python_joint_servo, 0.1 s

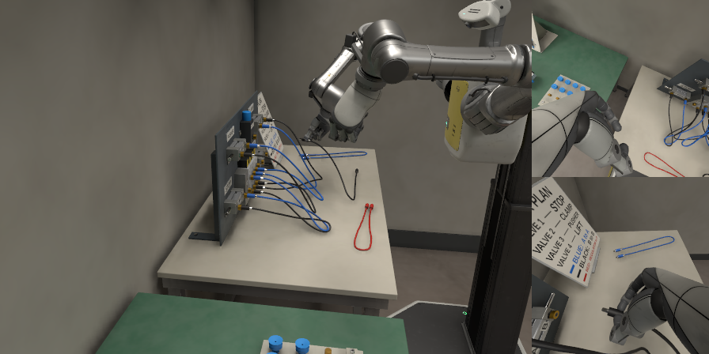R joints 97 62 -110 106 -110 70 9, 621 -278 185, 57 22 -79, -21 -89 -40, 0, tips 18 40 122, 20 62 123, 7 48 68, -11 46 60. L joints 43 117 -44 87 -46 80 -133, 458 503 463, -12 -74 -66, -60 -48 64, 12, tips 16 -31 122, 18 -71 124, 7 -47 80, -11 -43 71. Torso joints 744. Base. Camera 471 1555 759, 16 -91 -37, -99 -17 0
right.servo_j([1.698, 1.081, -1.919, 1.858, -1.919, 1.229, 0.158])
right.gripper.move(0.000)
right.move_thumb(0.018, 0.040, 0.122)
right.move_index(0.020, 0.062, 0.123)
right.move_middle(0.007, 0.048, 0.068)
right.move_ring(-0.011, 0.046, 0.060)
left.servo_j([0.745, 2.042, -0.766, 1.524, -0.798, 1.393, -2.324])
left.gripper.move(0.012)
left.move_thumb(0.016, -0.031, 0.122)
left.move_index(0.018, -0.071, 0.124)
left.move_middle(0.007, -0.047, 0.080)
left.move_ring(-0.011, -0.043, 0.071)
torso.move(0.744)
base.move(0.000, 0.000, 0.000)

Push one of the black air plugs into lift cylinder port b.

right.servo_j([1.621, 1.086, -1.917, 1.704, -1.907, 1.008, -0.053])
right.move_thumb(0.022, 0.067, 0.107)
right.move_index(0.025, 0.037, 0.106)
left.servo_j([0.745, 2.041, -0.764, 1.521, -0.799, 1.397, -2.323])
left.move_thumb(0.017, -0.031, 0.122)
left.move_index(0.018, -0.070, 0.124)
left.move_middle(0.006, -0.047, 0.079)
torso.move(0.742)
